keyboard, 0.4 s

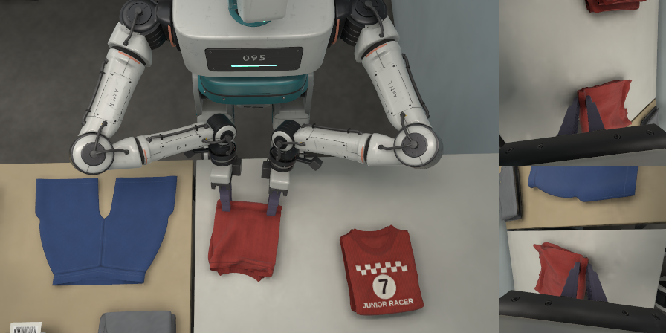R -73 1225 269, 2 86 -52, 11 51 85, 16. L 51 1225 256, -12 86 -50, -7 -51 -86, 17. Base. Camera 1246, -1 96 29, 100 1 0

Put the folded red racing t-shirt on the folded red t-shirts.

R> f1 s3 k3 x6 L> a1 f1 s3 k3 x6
